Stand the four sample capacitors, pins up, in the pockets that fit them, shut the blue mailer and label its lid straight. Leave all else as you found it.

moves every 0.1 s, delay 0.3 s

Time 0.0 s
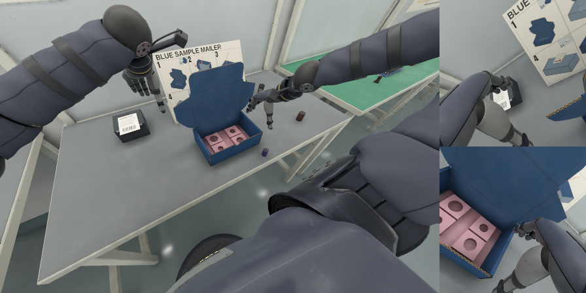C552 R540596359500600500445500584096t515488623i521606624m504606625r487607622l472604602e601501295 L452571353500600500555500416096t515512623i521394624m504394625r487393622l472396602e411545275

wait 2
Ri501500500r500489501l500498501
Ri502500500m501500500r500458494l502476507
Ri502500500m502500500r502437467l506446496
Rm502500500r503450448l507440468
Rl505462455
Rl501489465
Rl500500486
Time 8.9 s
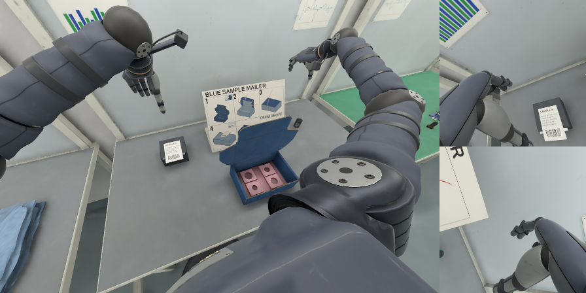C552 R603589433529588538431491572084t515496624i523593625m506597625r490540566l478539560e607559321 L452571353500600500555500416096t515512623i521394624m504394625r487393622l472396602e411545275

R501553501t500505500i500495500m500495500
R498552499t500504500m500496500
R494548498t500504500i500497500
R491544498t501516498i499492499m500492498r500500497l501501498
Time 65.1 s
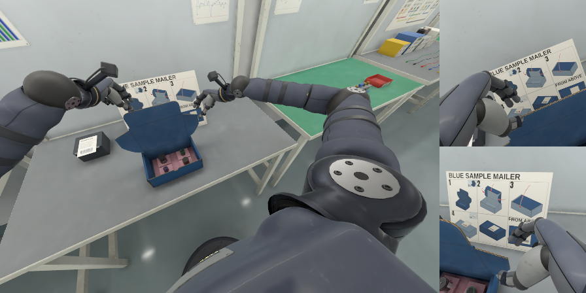C552 R480605383439576479467499594053t515513625i524581626m507581626r490540566l478539560e590565334 L426578357520591537542526413019t515470624i524436625m506436625r490460566l479461560e385567252

Rt500511500i500493500m500489500 L500516500t500496500i500506500m500506500e499506497
R500500500t500503500i500494500e499497501 L500512500t500496500i500506500m500505500
Rt500504500 L499506500t500496500i500506500m500506500
Rt500507498i499494498m500496498l500500499 L500502499t500496500i500505500
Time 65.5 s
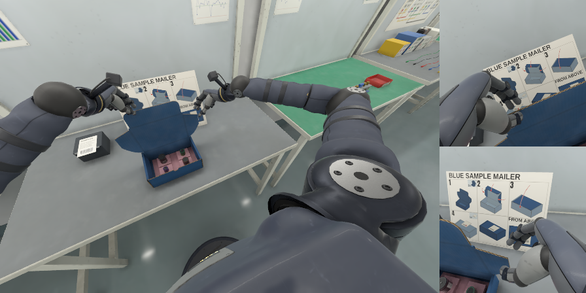C552 R480605383439576479467499594033t515522625i524570626m507571626r490540566l478539560e590565334 L425584356520591537542526413010t515466624i524441626m506441626r490460566l479461560e385570251

Rt500502500i500499500m500500499l501500500 Lt500493498i499505498m500503498
Ri500501500 L500501500t502477490i496513494m499510493r500500498l500500498
Lt505463479i494519490m499516489r500500497
Rm500500501 Lt506461476i494522488m499518488r500500497l501500497
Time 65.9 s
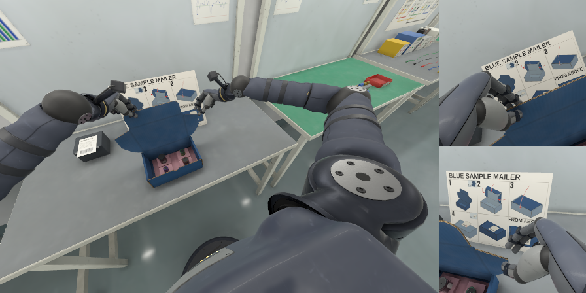C552 R480605383439576479467499594019t515529624i524564625m506564625r490540566l478539560e590564335 L425587356520591537542526413001t516462625i525446627m506447626r490460566l479461560e385571250

Lt505461476i493523488m499519488r500500497
L500500498504500502500t505462477r500500497l501499498
L502502496511500505500r500500497l500500498
L503503493516500508500r500500497l500500498
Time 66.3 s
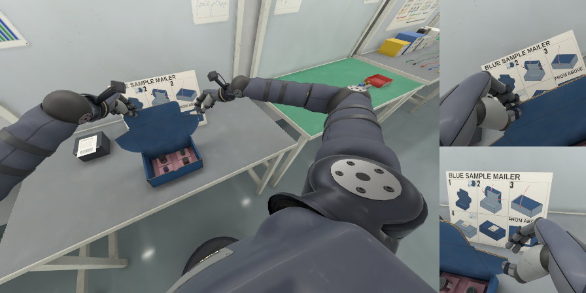C552 R480605383439576479467499594021t515529625i524564625m507565625r490540566l479539560e590564335 L425587356520591537542526413000t516459623i525447626m505448625r490460563l479461557e385571250

L504505491518500509500
L505506491518500509500r500499497l500499498
L505508490518500509500
L505510490518500509500
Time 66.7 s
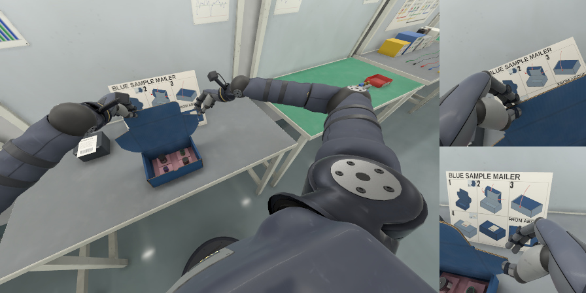C552 R480605383439576479467499594020t515529625i524564625m507564626r490540566l479539560e590564335 L426587355515586549540540417000t517459623i525447626m507448625r490460560l479460555e384575246

L506512490518500509500t503464478i492525487r500499499l500499498e506531481
L506514490518500509500
L505516490518500509500
L505519492517500509500t503465479i492527486r499499499
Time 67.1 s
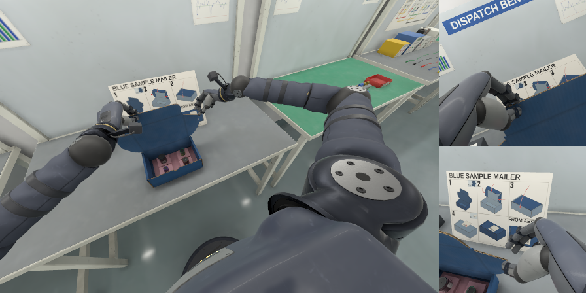C552 R480605383439576479467499594020t515529625i524564625m507564626r490540566l479539560e590564335 L427588352504571570533565432000t517458623i525446626m507448625r490459557l478459553e384587239

L504521493517500509500
L503523494517500509500e519533481
L503525495517500509500e519528484
L502526496517500509500e518523489
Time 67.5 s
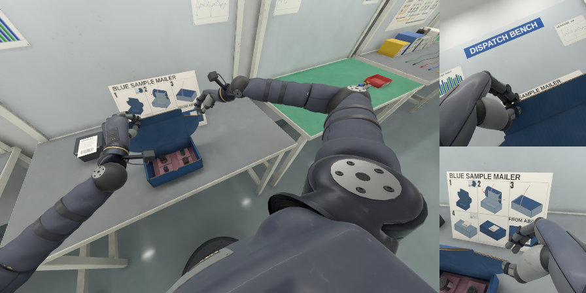C552 R480605383439576479467499594020t515529625i524564625m507564626r490540566l479539560e590564335 L429591348496550586524584452000t517457623i525445626m507447625r490458556l478459551e388601231

L501527498517500509500e515516495
L500525499514500507500
L500522501510500505500
L500516501505500503500t504463478i493523488r500499500
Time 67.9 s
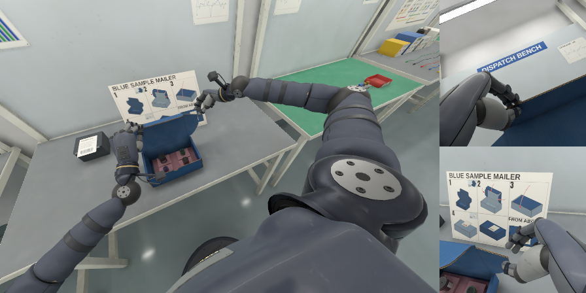C552 R480605383439576479467499594020t515529625i524564625m507564626r490540566l479539560e590564335 L431597345491525596512596476000t516458623i525447626m507447625r490458556l478459551e395612224

hold
L499505501t505461477
L499505501499500500500
hold
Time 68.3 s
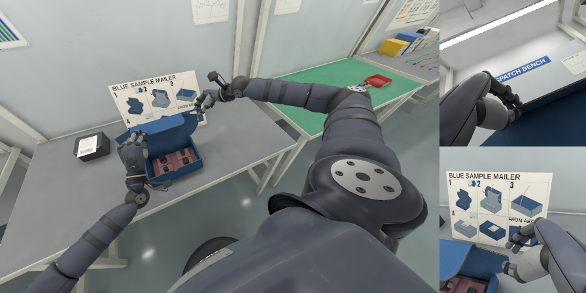C552 R480605383439576479467499594020t515529625i524564625m507564626r490540566l479539560e590564335 L431604344490508599504600493000t515460624i524449625m507448625r490458556l478459551e399615225

hold
R499500499 L499493501492500496500t505466481i494518490m498517490
R500500497501500501500 L499482500485500492500t502485494i498508497m499507497
R500500497 L499476499482500491500t500501500i500499500m500499500
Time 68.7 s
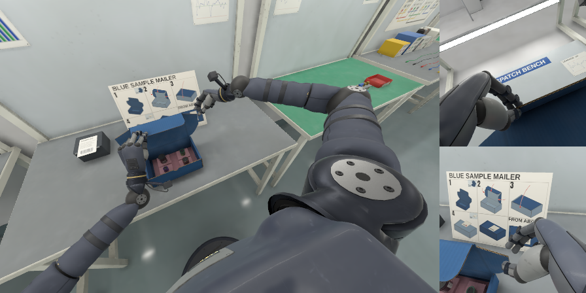C552 R480605383439576479467499594020t515529625i524564625m507564626r490540566l479539560e590564335 L431604344490507599503600493000t515460624i524449625m507448625r490457556l478459551e399615225

L499475500482500492500t500501500i500498500m500498500
L500473500483500492500t499502500i500497500m500497500e484482509
L501473499484500492500t499503500i500497500m500496500e479474514
L502476496484500492500t499509500i500488500m500490501r500502503l500500502
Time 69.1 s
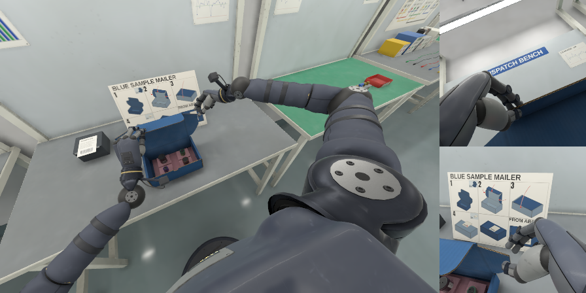C552 R480605382438576480467498594020t515529625i524564625m507564626r490540566l479539560e591564334 L431598344491524597512597477000t516461624i525448626m506447625r490457556l478459551e398615222

L502479492483501492500t500508500i499490500r500503504l500501503
L498484490485501491500t500505500i499494500m500494500r500502506l501502506
L490489489488501489500
L477499489489501487500l500500503
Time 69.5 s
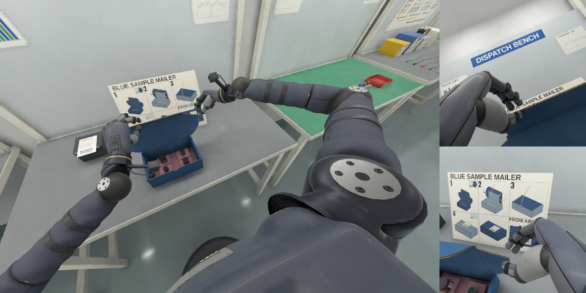C552 R480605382438576480467498594020t515529625i524564625m507564626r490540566l479539560e591564334 L432588343495547588522586455009t515466624i525442626m506442625r490458557l478459551e391606227

L466507490488501486500r500500502l500500502
L462514494488500486500r500500502e482478477
L464519499488501486500r500500502l501501502
L468522505488501486500r500500502
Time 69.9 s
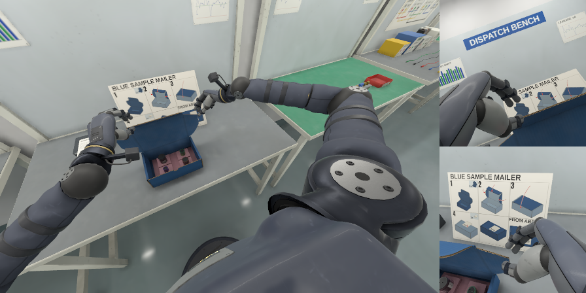C552 R480605382438576480467498594020t515529625i524564625m507564626r490540566l479539560e591564334 L428585338505563577533572439020t515471624i524436626m506436625r490460563l478460557e383596226

L472521508488501486500
L477519509488501486500
L479516509488502486500
L480513508488502486500
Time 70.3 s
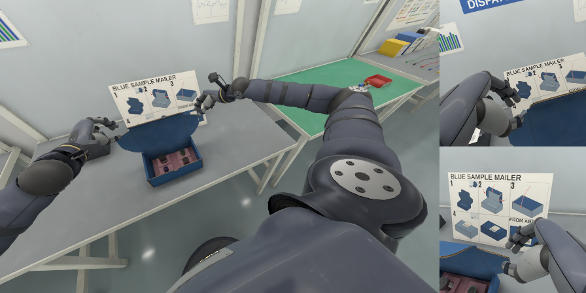C552 R480605382438576480467498594020t515529625i524564625m507564626r490540566l479539560e591564334 L413593338520574565545552427020t515471624i524436626m506436625r490460565l479461559e377588219

L482511506488501486500
L485509505489501487500
L488508505490501488500
L492508504491501491500
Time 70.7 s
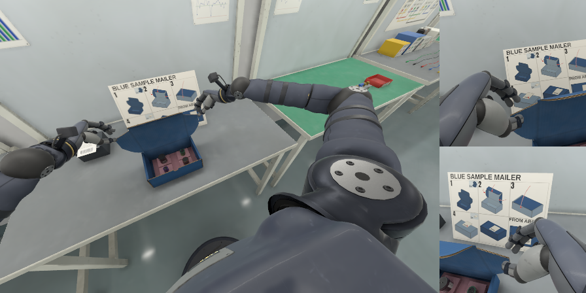C552 R480605382438576480467498594020t515529625i524564625m507564626r490540566l479539560e591564334 L404600341537578550552528419020t515471624i524436626m506436625r490460566l479461559e375582220

L497508503493501493500e500494508
L500504502
hold
hold
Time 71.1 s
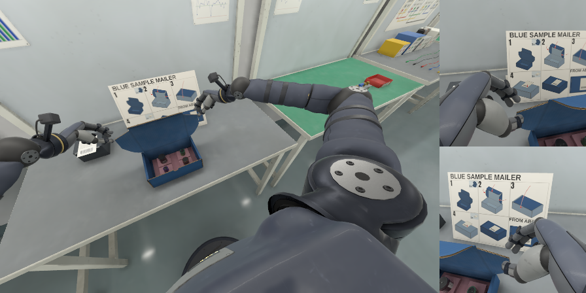C552 R480605382438576480467498594020t515529625i524564625m507564626r490540566l479539560e591564334 L400604343551577538553506416020t515471624i524436626m506436625r490460566l479461559e375578224

hold
R495507498500499500500t500506500i500495500m500494500 L504507502500501500500t500495500i500506500m500504500
R489513496 L509513505
R488515496501499500500t500506500i500495500m500494500 L510515506t500495500i499507499m500505500
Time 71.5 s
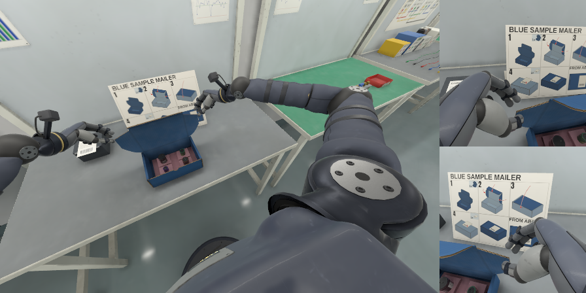C552 R480604382438576480467498594020t515529625i524564625m507564626r490540566l479539560e591564334 L400604343554577535553502415020t515471624i524436626m506436625r490460566l479461559e375577226

R490511497t500506500i500494500m500494500 L508512506t500496500i499507499m500505500
R494508498500500500500t500505500i500495500m500494500 L506508504t500496500m500505500
R496504498t500506500i500494500m500494500 L503504502t500496500i500504500m500505500
Rt500503499m500498499 L501502500t500496500i500504500m500505500
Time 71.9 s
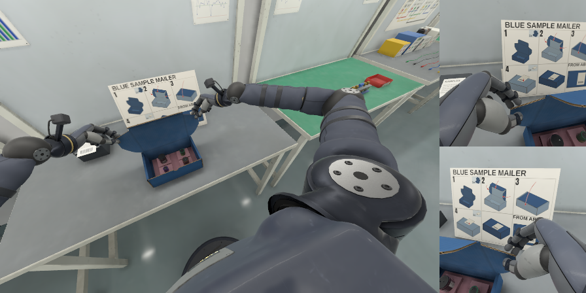C552 R476609380439576479465497594008t515535625i524559626m507558626r490540566l479539560e589566335 L403609345554577535552502415009t515466624i524443625m506440625r490460566l479461559e376579227

R499501499t501509496i499496498m499495497r500500499l500500499 L501501500t500496500i500499500m500505500
Rt502517493i498494497m499491495r500500497l500500497 Lt500496499i499502499m500501499
Rt503523490i498491495m499488493 Lt501487495i498506497m499504497r500500498l500499498
Rm499489494r500500497l501500497 Lt502480491i498510496m499508495r500500497l501500497
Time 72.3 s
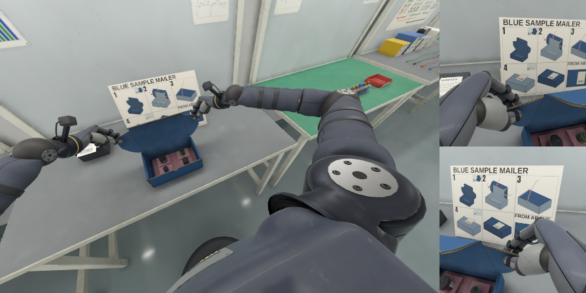C552 R474611380439576479465498594000t515538625i524553626m507554626r490540566l479539560e587567336 L404611346554577535552502415001t515462625i524447626m506446626r490460566l479461559e377580229

R501500498500504500500m498489494r500500497l501501497 L501501498500496500500t503479491i498511496m499510495r500500497l501500497
R501500496500509500500r500500497 L502501497500492500500r500500497l501500497
R501500494500511500500i497492497r500500497l500500498 L503500496500490500500m499511495r500500497
R501501494500511500500m500488494r500500497l500500498 L504500496500489500500i497511495r500500497l500500498
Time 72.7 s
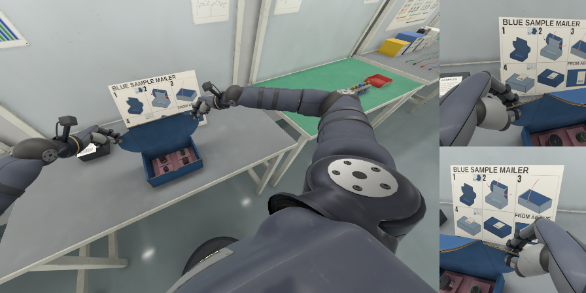C552 R474611380439576480466498594000t515540624i524552624m507553625r491540562l479539556e587567336 L404611346554577535553502415000t515460624i524447625m506446625r490460563l479461557e377580228

R501501493499514500500 L505501495500486499500r500499497l500500498
R501501491499518500500 L507501494500482499500
R500501489500520500500r499501499l500501499 L509501493500480500500m499511494r500499498l500499498
R499501488500520501500 L510501493501480500500
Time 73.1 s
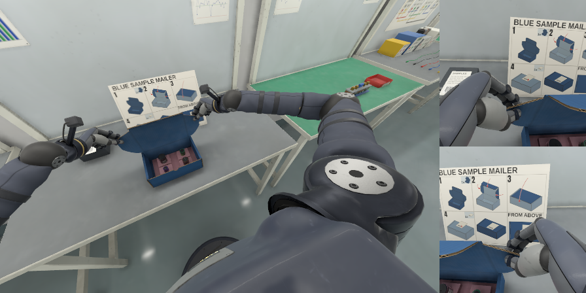C552 R475611378436576490481498598000t514540624i523552625m507554625r491540559l479540553e588569335 L405611345548577543565502424000t515460624i524449625m506446625r490460560l479461554e377582227

R497500487499520501500e484511506 L511501494501480499500
R496500486499520501500m497486492r500501499l500501499e478510508 L513501495500480499500i497509496r500499498l500499499
R494500484500519501500e473512509 L516501495500481499500
R492500482500519500500t505520492m497485492r500501499 L519501495500481499500e515510524
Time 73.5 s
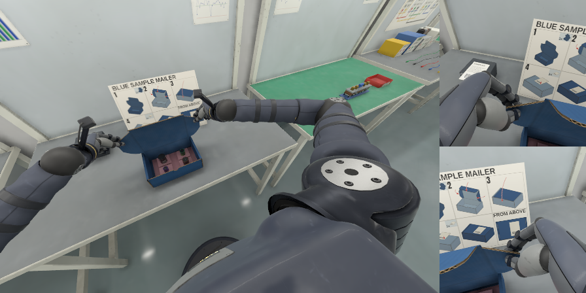C552 R476611375435576508510498599000t514541623i523552625m508555626r490540557l479541552e585574336 L407611342534576556584502446000t514460624i524449625m505445626r490459558l479460552e379588227

R489501482499518500500 L521501497500482499500r499498499l500499499
R487501483499517500500 L522501500500484500500
R486502484499514500500t505521491m504490495r500502499 L522501502499486500500i498513495
R485502486500512500500 L521501504499488500500
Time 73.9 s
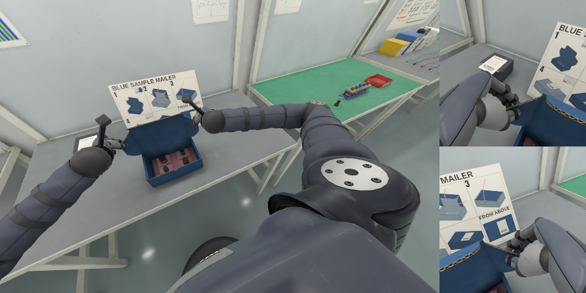C552 R475611369440575527539498592000t514541624i523553625m503553625r490541556l478542551e576578339 L412611339517575564596501473000t514459624i523447625m505447625r490458556l478459551e385593234

R487503487501508500500t502522491i498488495m502493496 L519503503501492500500i497515494m500507496
R491505486503503501500 L517506499503497501500t500480491i497514494m500505497
R499513480507500504500t498522491i498487495 L516513488508500504500e503511492
R505521474512499506500 L517521479512501507500e500516481
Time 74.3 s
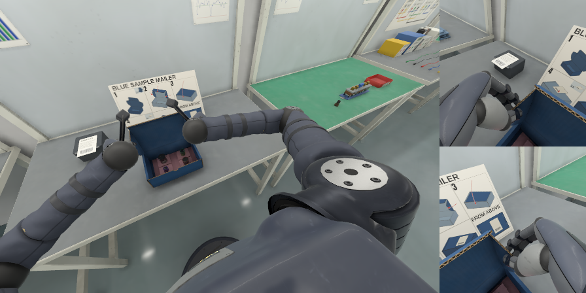C552 R470611364446575539557498582000t518540624i523556626m506551624r490543556l478542551e560585341 L419611340503575566600502493000t518460624i524445626m505450623r489457556l478458551e393597245

R507527472514498507500e510532481 L517527477514502507500t497479491m500503498e501520476
R506530476514497507500e513540475 L515530480513502507500e503520476
R505532481513497506500t496521491i497486495m501494497e515539472 L512532484512503506500e506522476
R505533485512497505500e515534472 L509533487512503506500e510525473
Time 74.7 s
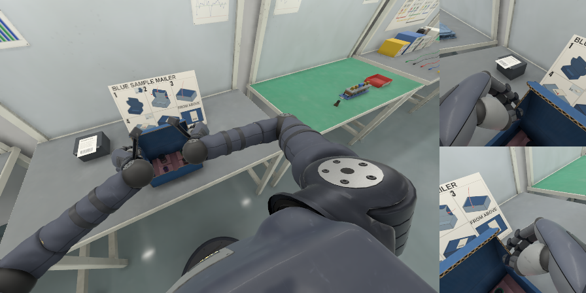C552 R472616357443564551560491579000t518540624i525557626m505550624r490543556l478542551e557590340 L423616334496564577599510497000t519461624i524444626m505450623r489457556l478458551e395601243

R505532490510497504500e515527474 L504532490510502506500t496479491m501503499e510522474
R504528494508498503500e513520478 L501528492508502505500e509517478
R502518497505498502500e508511487 L501518497504502503500e505509487
Rt495521490i496485494 L501509500t496479491i496516494m499503499
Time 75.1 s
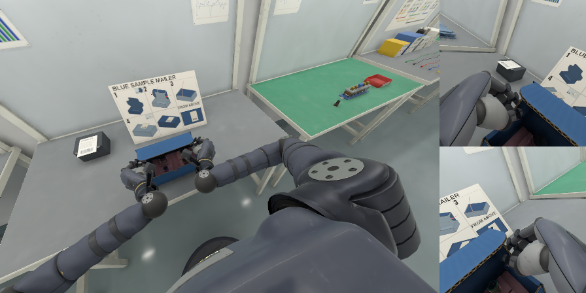C552 R475626350437546562561481576000t518540624i525557626m506551625r490543556l478542551e563606329 L427626327491546588598519500000t518461624i524444626m505450623r489457556l478458551e397611233

hold
hold
R499503502497492498500t498511496i498493498m500497499e514495500 Lt496481492i498513494m500501499
R499503502495485498500t500501500i500501500m500501500e528488500 Lt495484493i498512495m501500500
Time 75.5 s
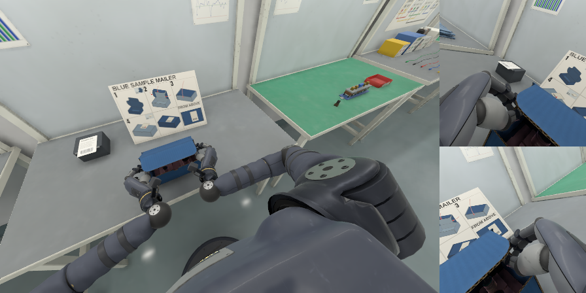C552 R477631349435539565562477575000t517540624i525556626m506551625r490543556l478542551e567611323 L427631325490540591597523501000t517461624i524445626m506450624r489457556l478458551e400616226

R499502503493482497500t500499500i500502500m500502500 Lt495485494m501499501
R500502502491482496500t500499500i500503500m500503500 Lt495486494i498511496m500498501
R503502499490483495500t499498499i500503500m500504500 Lt495487495m500498501
R506503496489483494500t499494499i500506499m500509500r500499502l500499501 Lt496488496i498510497m499503498
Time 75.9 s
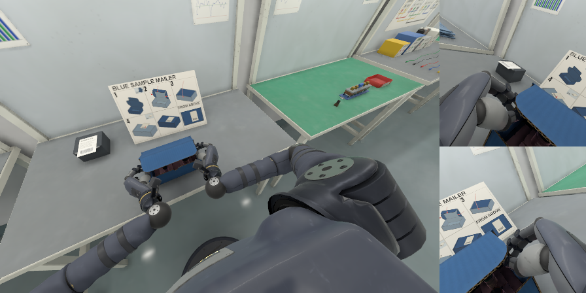C552 R477631349428542555552480583003t518537625i525558626m507552625r490543556l478542551e572609322 L427631325490540591597523501000t516462624i524445626m506450624r489457556l478458551e400616226

R510501498489484494500t497485498i499513498m500517500r500496503l501497503 Li498509497
R512498502489485494500t497477499i499521498m500523501r500498506l500498505
R512495507488486494500t498475500i499524499m500525500r500499504
R511492512488486494500t499475500i499522500m500526500r500500503l500500503 L501503502t495488495m500499500
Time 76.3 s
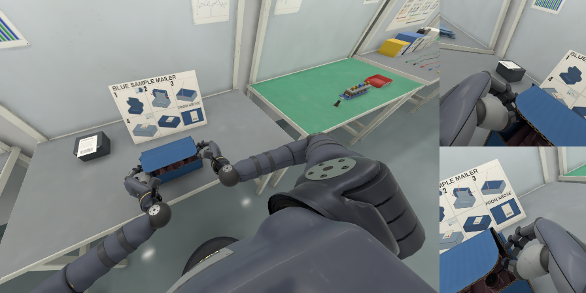C552 R479633347421554529529491595015t518532624i525565626m507560625r490542557l478541552e584598325 L427631325490540591597523501000t516463625i524445626m506450624r489457556l478458551e400615226

R509490518488486494500t500477500i500522500m500526500r500500502
R506489522488486494500t500482499m500519500r500500502l501500502 Lm501500500
R502488525488486495500i500507499r500500502 Lt496488496m500501500
R498487526489487495500r500500502l500500502
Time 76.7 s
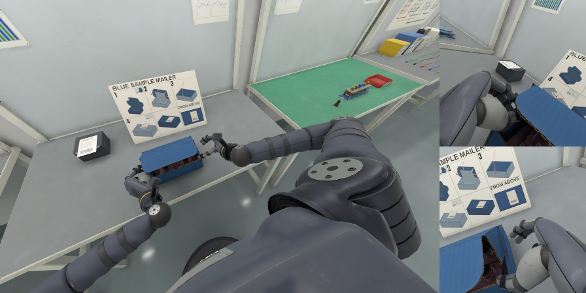C552 R483631350422563503508506599077t515501624i524594625m507592626r490540562l478539557e595582326 L427631325490540591597523501000t516463625i525446626m505450623r489457556l478458551e400615226

R494487527489488495500r500500502l500500502
R490488526489487495500r500500502
R486489524489487494500
R481491522489487493500e467495522
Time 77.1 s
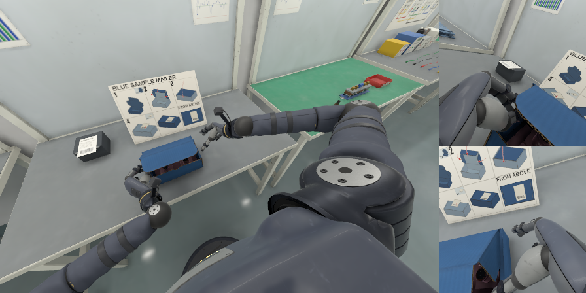C552 R484625359429567478490522597096t515488623i524605625m507606625r490540564l479539559e597571328 L427631325490540591597523501000t516463625i525446626m506451623r489457556l478458551e400615226

R476494518489487493500e460499523
R472496515490486493500e455502522
R470500509490487492500
R468504503491488492500
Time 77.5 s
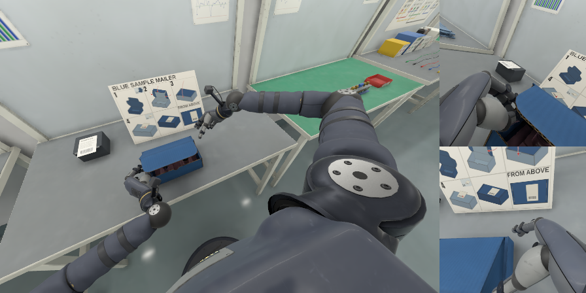C552 R478621369441567455476539589096t515488623i524605625m507606625r490540566l479539560e588567336 L427631325490540591597523501000t516463625i525446626m505451623r489457556l478458551e400615226

R467508498493488492500
R467511494494489492500
R470512490495490492500
R474514488496492492500
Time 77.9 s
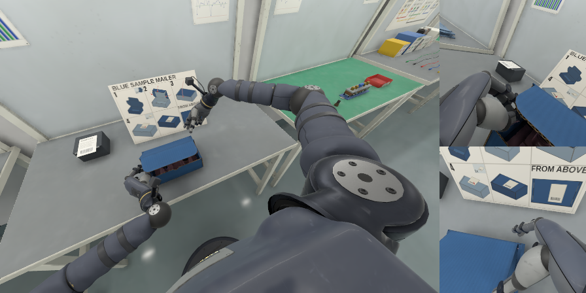C552 R466621371459565436465554576096t515488623i524605625m507606625r490540566l479539560e568569344 L427631325490540591597523501000t516463625i525446626m505451623r489457556l478458551e400615226

R479513487497493493500
R483512487498494494500
R489508490
R496503495500499499500
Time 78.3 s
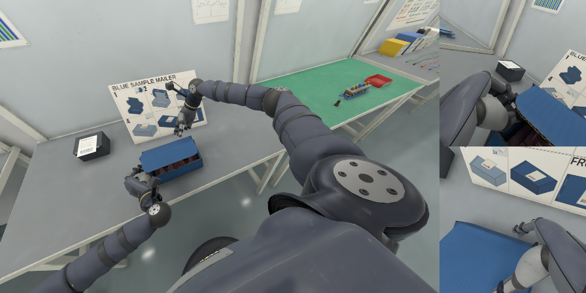C552 R454626366476563426461564567096t515488623i524605625m507606625r490540566l479539560e548571347 L427631325490540591597523501000t516463625i525446626m505451623r489457556l478458551e400615226

hold
hold
hold
hold
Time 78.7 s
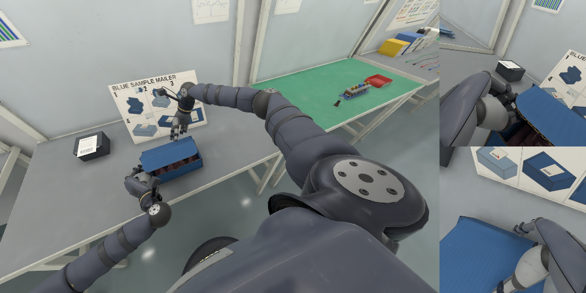C552 R451629363482563424461566564096t515488623i524605625m507606625r490540566l479539560e540572347 L427631325490540591597523501000t516463625i525446626m505451623r489457556l478458551e400615226

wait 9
R501504500501500500500 L500502501497508503500t497493498i499505499
R502506500502499501500 L499502501495515506500t499499500i500501500
R501505499 L498502500494518508500t500501500i500499500m500499500
R500502499501500501500e502497501 L498500500494518508500t499501499i500498499m500497500
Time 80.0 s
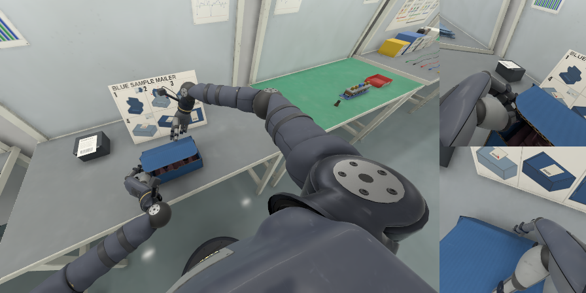C552 R451629363482563424461566564096t515488623i524605625m507606625r490540566l479539560e540572347 L427631325491540591597523500000t517463625i525446626m505451623r489457556l478458551e400615226

R500500500 L498492495494518508500t498502499i499497499m500495500
L497484490494518508500t497504499i500494499m500492501r500501501l500501501e471468481
L493477488494517508500t496511499i501486499m500483502r500501502e470462479
L489473490495517508500t496519498i501477498m500477502r500502506l501502505e472459479
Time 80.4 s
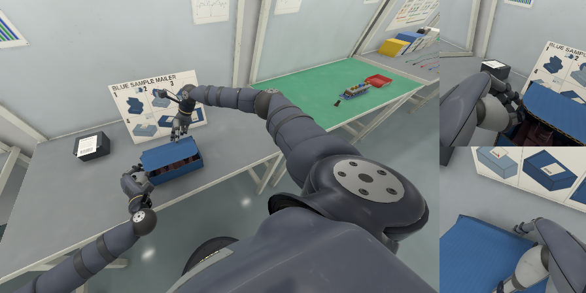C552 R451631363482564426460564565096t515487623i524605625m507606625r490540566l479539560e542572347 L427631325508547588591532474007t519468625i525442626m505449623r489457556l478458551e391609221

R501502498501500500500 L486471495495517509500t497526497i498476499m501475501r500501504l501501504
R501503498 L485470500495516510500t499514499i498487500r500501506l501501506
R501503498502500500500 L488468504495514509500t500503500i499497501r500501505
R501503498502500501500t499502501 L494467508496513509500l501501504
